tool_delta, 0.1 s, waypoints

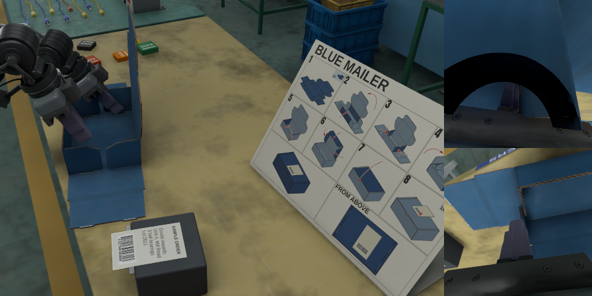R -278 526 740, 34 93 11, -23 -3 97, 0. L -269 618 993, 55 83 12, -22 0 98, 7. Base. Camera 1489, 0 60 80, 100 0 0

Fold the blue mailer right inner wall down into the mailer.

R491414513503501498500 L510502506499499500493 B500500500
